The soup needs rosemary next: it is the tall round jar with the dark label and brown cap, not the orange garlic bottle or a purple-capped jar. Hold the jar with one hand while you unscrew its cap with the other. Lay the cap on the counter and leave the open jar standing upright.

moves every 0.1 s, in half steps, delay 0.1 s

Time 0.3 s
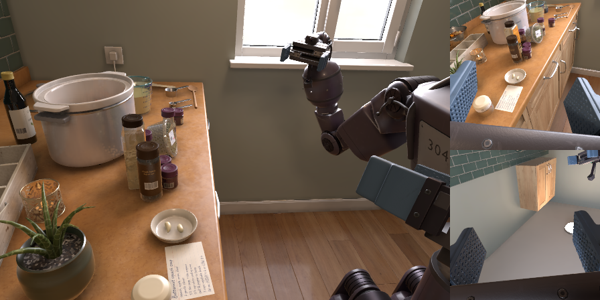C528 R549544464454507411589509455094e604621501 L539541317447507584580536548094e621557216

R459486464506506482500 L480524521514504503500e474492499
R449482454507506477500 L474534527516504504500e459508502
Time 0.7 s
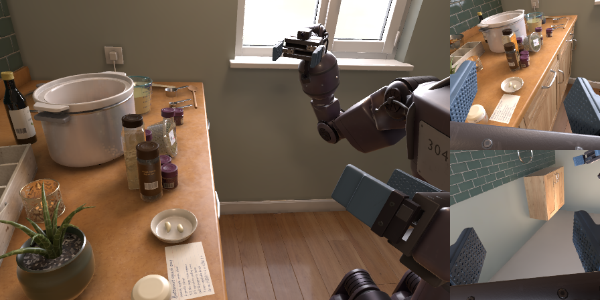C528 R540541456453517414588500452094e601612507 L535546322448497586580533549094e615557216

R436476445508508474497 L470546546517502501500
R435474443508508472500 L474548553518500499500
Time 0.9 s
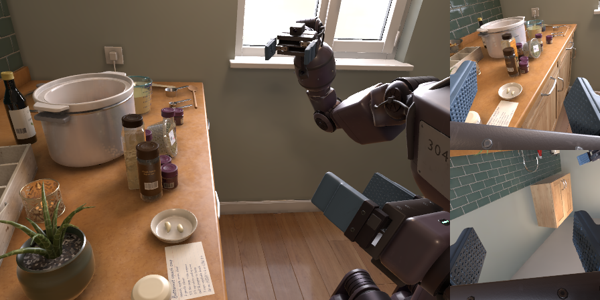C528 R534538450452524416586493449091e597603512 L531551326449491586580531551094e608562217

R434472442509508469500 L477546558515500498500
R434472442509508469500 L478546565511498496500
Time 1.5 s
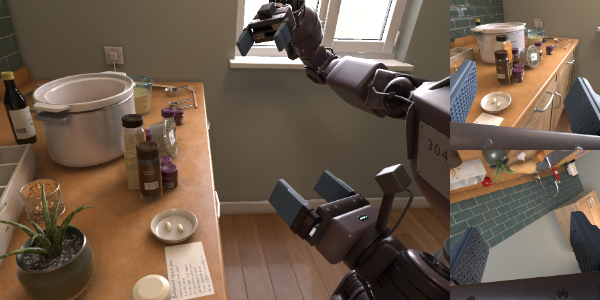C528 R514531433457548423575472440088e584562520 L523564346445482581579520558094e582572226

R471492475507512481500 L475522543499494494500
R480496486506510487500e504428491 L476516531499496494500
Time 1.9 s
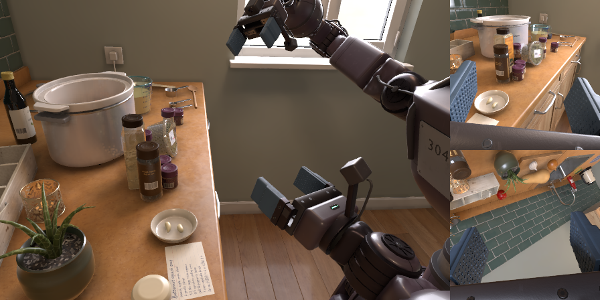C528 R508530428458557430566467433088e583539518 L518568354441485579577517561094e568574233

R479502485508512486500 L470520535499494494500
R475506482513518483500 L455526546499492491500
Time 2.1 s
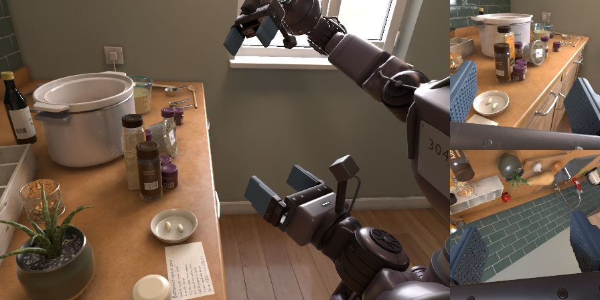C528 R506530427458560432563466430087e581536517 L516570357439486578577516562094e565575236

R471506480516522481500 L441528557498490489500
R472510482518524480500 L437532562500490488500
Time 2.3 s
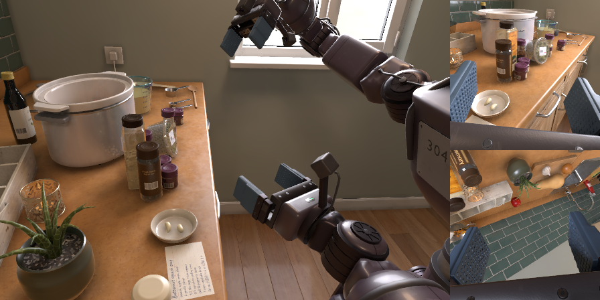C528 R503530425458566438555465424085e574537515 L510573362436488576575514565094e559576241

R474514483518526480500 L436532560500490488500
R474520483518526480500 L433536559500490488500
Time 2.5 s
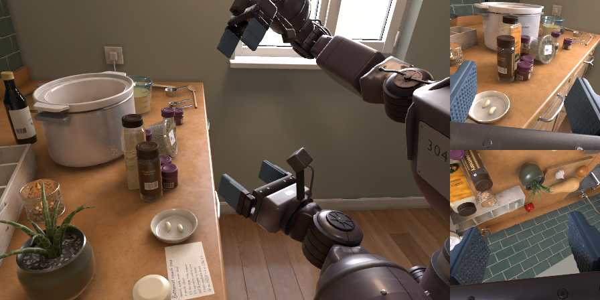C528 R501531423458573446546466418085e566538511 L504576369433491574573511567094e553578248

R476524487517526482500 L431534560498488489500
R476528491518528484500 L431534560500488488500e452508576
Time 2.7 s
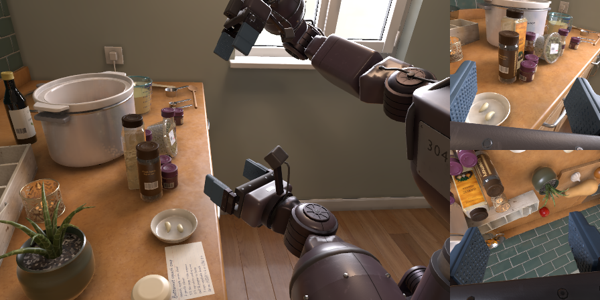C528 R498534422459579455536468412085e559539508 L497580375430494572571508570094e547581255

R476534496518528484497 L431534560500490488500e458506574
R475540497520528483500 L429534560500490488500
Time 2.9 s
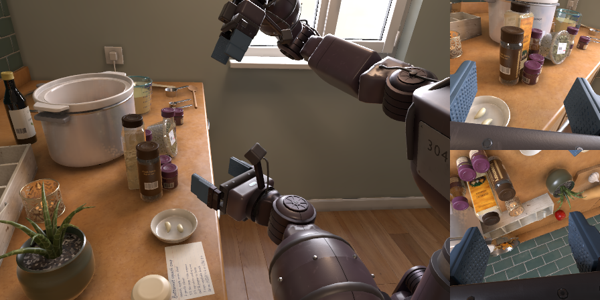C528 R495537421459584464525472407085e554538504 L490583381427497569568505573094e542582263

R474550499521528485500 L427538558498490489500
R471558506521530488500 L427536558499492491500
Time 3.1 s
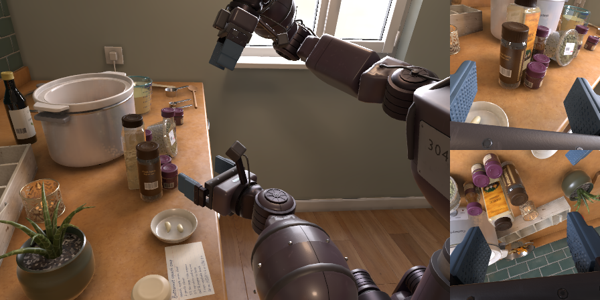C528 R493541421462589474514478403082e550538501 L482586387425500566566503575094e539583271

R474564511517528490500 L434534554500494493496
R478564513516526492500 L441530550500496496500
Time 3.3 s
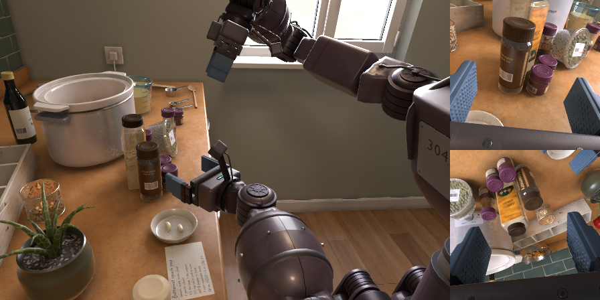C528 R490547422463592485502484401082e546539498 L475590393423502564564501577094e536585279

R480558514513520494500 L449526540499498498494
R486546511510516497497 L459520532
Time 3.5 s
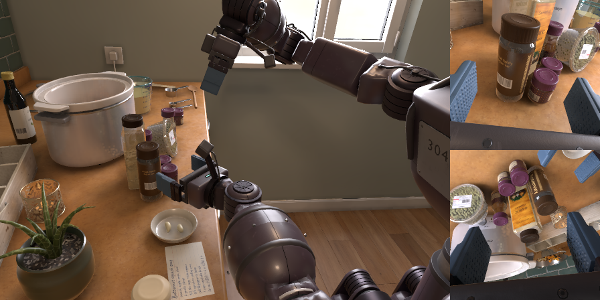C528 R488554423465593493494490401082e544541497 L469593398423503563563500577088e534587286

R489532509506510499497 L472514519
R496514505504506500497 L487506510
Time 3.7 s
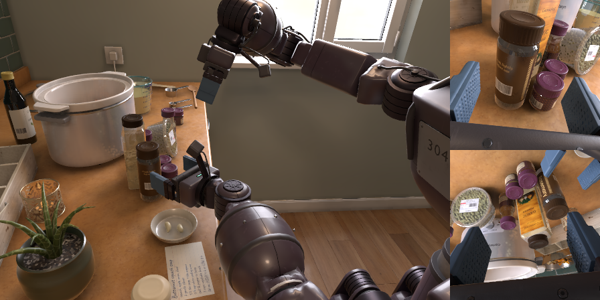C528 R486558424466594497488493401082e543542496 L465595401423503563563500577088e533588291

R500504500502502499497
hold
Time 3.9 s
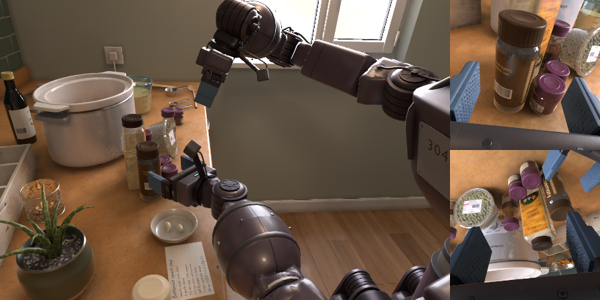C528 R486560425466594499487494401079e543543496 L464596402423503563563500577088e533588293

hold
R498500501
hold
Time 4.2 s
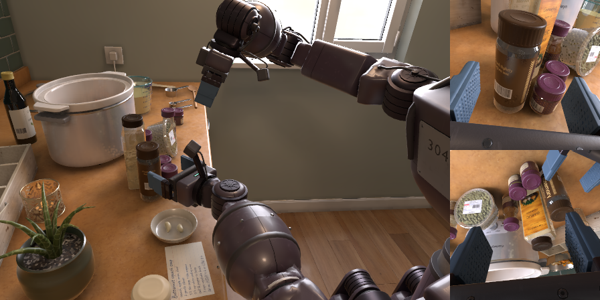C528 R486560424466594499487494401079e543543496 L464596402423503563563500577088e533589293

hold
hold
R500500500493520500500 L476502507500500500494e493492516
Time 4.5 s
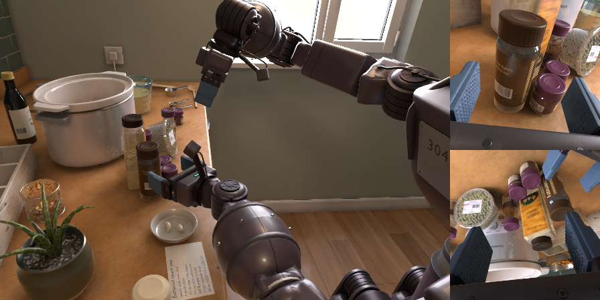C528 R486560424466594499487494401079e543543496 L464596402423503563563500577088e533589293

R500500500484544500500 L455504515500500500488
R500500500474570499500 L442504528
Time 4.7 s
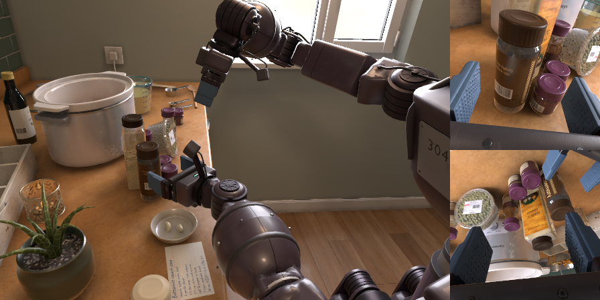C528 R486559424466594499482493402079e543543496 L463596402423503563563500577088e533588294

R500500500468588498500 L448506534500500500486
R500500500466596497500 L459502529
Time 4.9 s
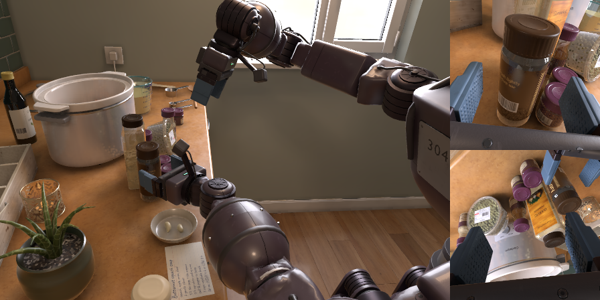C528 R486560425466594499461484409079e543543496 L457596405423503563563500577076e532588298

R500502500466598497500 L473502521499498498469
R500500500464598498500 L486500511
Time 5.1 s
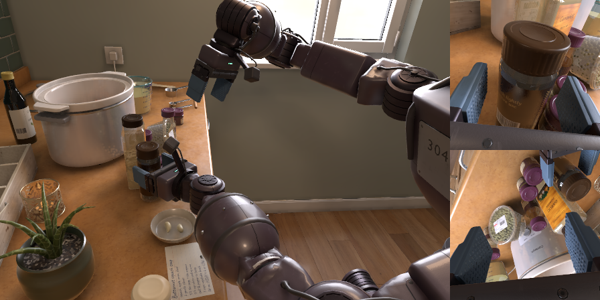C528 R486559424466594499433475430079e543544495 L453597408423503563563500577074e531588304

R500498500464596498500 L496498505500500500500
R500500500471582499500
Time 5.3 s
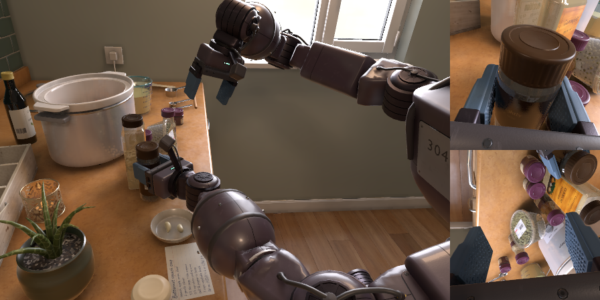C528 R486560424466594499414468461079e542545495 L451597409422504563563500578053e531587306

R500502500477562497500
R500500500487534498500
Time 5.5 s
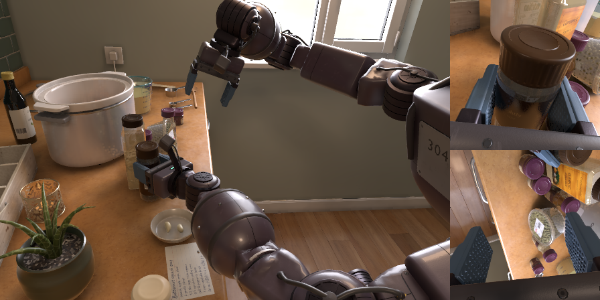C528 R486559424466594499406466492079e542545495 L451597409422504563563500578052e531587306

hold
L500500500
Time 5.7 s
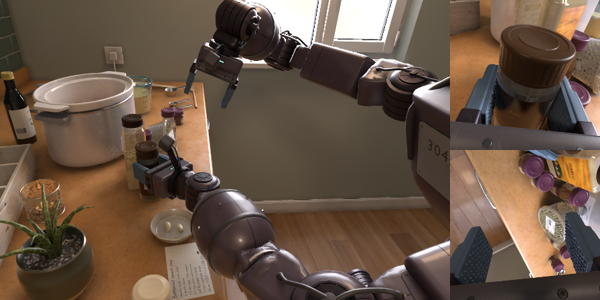C528 R486560425466594499406466508079e542546495 L451597409422504563563500578052e531587306

hold
hold
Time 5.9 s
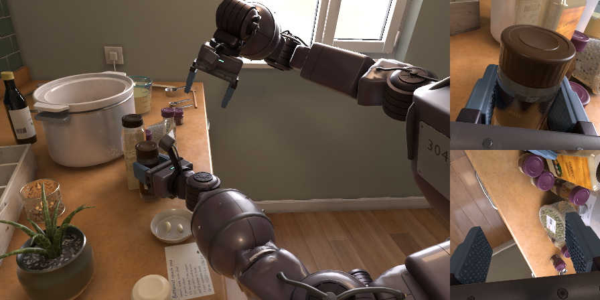C528 R486559424466594499406466508079e542545495 L451597409422504563563500578052e531587306

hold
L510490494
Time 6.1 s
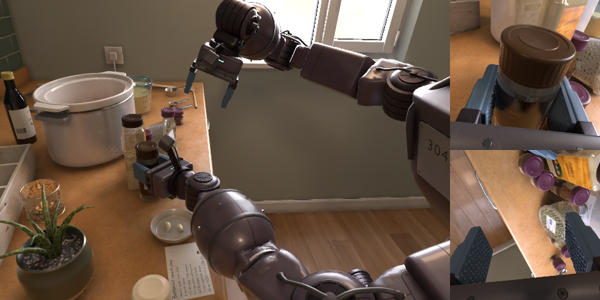C528 R486559425466594499406466508079e542546495 L451597409422504563563500578052e531587306

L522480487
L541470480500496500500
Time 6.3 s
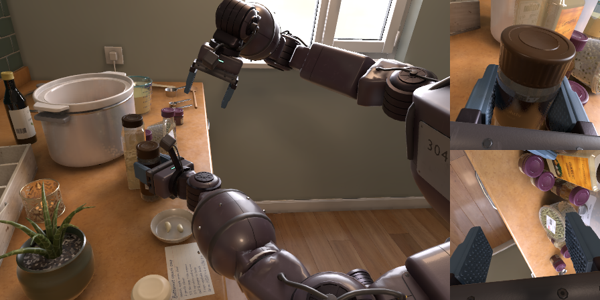C528 R486560425466594499406466508079e542546495 L452596408422504563563500578052e531587305

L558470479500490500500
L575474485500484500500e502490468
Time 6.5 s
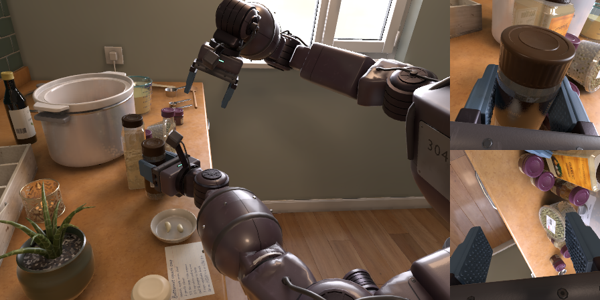C528 R486559424466594499406466508079e542546495 L457592406421504562562500579053e530585301

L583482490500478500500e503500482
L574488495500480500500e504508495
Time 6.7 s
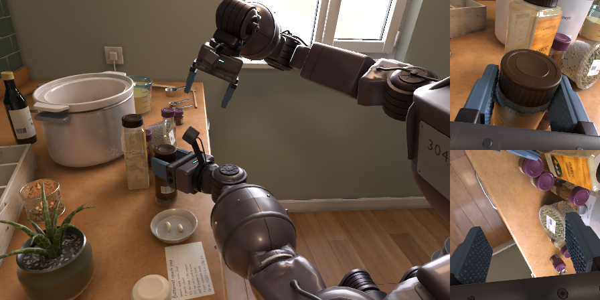C528 R486559424466594499406466508079e542545495 L465590405418504557557500582054e530584298

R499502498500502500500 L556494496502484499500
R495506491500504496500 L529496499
